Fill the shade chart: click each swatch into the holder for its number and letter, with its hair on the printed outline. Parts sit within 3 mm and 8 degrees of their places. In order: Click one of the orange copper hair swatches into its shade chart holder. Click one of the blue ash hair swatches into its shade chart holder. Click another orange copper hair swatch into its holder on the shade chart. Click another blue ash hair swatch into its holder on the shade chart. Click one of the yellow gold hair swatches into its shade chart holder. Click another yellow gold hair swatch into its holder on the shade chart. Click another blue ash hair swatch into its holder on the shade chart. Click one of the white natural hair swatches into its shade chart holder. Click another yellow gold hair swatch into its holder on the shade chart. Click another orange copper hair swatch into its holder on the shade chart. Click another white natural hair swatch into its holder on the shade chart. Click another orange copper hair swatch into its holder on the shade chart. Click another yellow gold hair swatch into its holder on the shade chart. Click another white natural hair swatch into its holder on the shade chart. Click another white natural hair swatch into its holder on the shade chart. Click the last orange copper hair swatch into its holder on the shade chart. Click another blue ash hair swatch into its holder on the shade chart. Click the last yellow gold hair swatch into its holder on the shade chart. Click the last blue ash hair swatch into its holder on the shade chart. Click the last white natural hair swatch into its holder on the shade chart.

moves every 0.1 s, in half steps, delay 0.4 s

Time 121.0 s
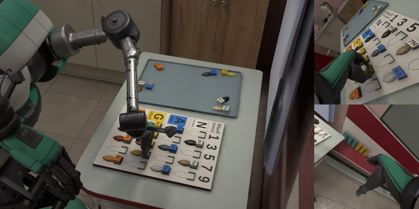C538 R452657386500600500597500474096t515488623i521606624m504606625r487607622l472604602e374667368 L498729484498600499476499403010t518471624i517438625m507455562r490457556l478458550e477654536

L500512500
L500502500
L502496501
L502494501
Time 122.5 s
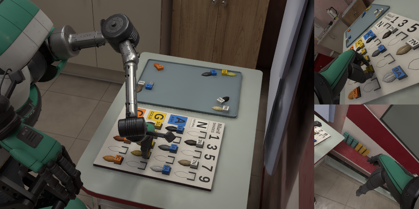C538 R452657387500600500597500474096t515488623i521606624m504606625r487607622l472604602e374667368 L498729483499600504477504403011t519472624i519437626m507455562r490457556l478458550e477655533

L515470514501500498500t498502500i498497500m500501504r500501504l500502503
L534474534500502494500t497501500i496498500m500502507l500501503
L558480555497502489500i496499499m500502507r500502506l501502506
L579490575497502487500t498500500i497500499m499500506r500500504l501501503
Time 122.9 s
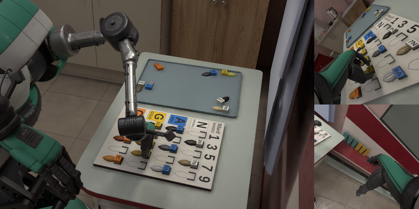C538 R452657387500600500597500474096t515488623i521606624m504606625r487607622l472604602e374667368 L498728483499600504476504403015t519474624i521434626m507455562r490457556l478458550e476653533

L592496589497502487500m499500505r500499503e500494568
L598500595496504484500r500500502l500500502e496492569
L600500596496504482500i499500500m500500502
L598498595496502482500r500501501
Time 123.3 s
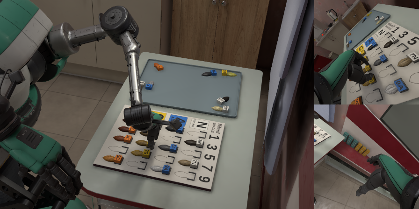C538 R452657386500600500597500474096t515488623i521606624m504606625r487607622l472604602e374667368 L506723490503600503476504403017t516476624i517431626m507457569r490458560l478460554e476650540

L598502595496502484500r500501501l500500502
L600502596496504482500r500501501e499534566
L598504595496504482500r500501501e501546565
L593508592496502484500r500500501e497542551
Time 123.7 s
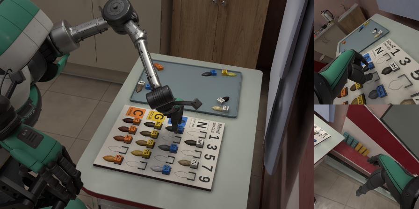C538 R452657387500600500597500474096t515488623i521606624m504606625r487607622l472604602e374667368 L526722509514599500474504404017t515476624i516431625m506457574r490459564l478461558e476649554

L585512583496502484500l501500500e500546539
L569512566497502487500
L550512551499502489500
L529510529
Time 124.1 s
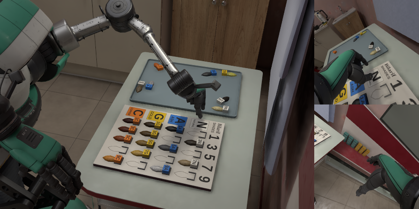C538 R452657387500600500597500474096t515488623i521606624m504606625r487607622l472604602e374667368 L549723531525597497472504404017t515476624i515431625m506457574r490460565l478461559e475658570

L517504513499500496500
hold
L499500502
hold
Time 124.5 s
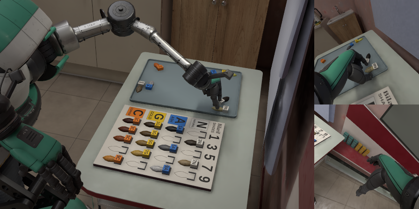C538 R452657387500600500597500474096t515488623i521606624m504606625r487607622l472604602e373667368 L562725543532595494471504404017t515476624i515431625m506457574r490460566l479460559e475663574

hold
hold
L516512496500498500500
L526522495
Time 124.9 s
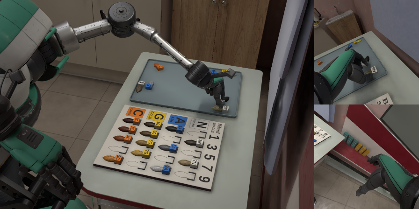C538 R452657387500600500597500474096t515488623i521606624m504606625r487607622l472604602e373667368 L564725545534594494471504404017t515476624i515431625m506457574r490460566l479460559e475664574

L524526494
L513522497t500497500i500503500
L502514499t500495500i500505500
L498508499t500495500i500505500
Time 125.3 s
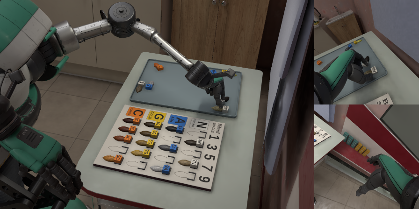C538 R452657387500600500597500474096t515488623i521606624m504606625r487607622l472604602e373667368 L566727544534594494472504404017t515476624i515431625m506457574r490460566l479460559e477665571

Lt499495500i500505500
Lt500499500i500502500
Lt500491497i501510497m500500499r500500499l500500499
L500498500t501483494i503518494m500500497r500500497l500500497
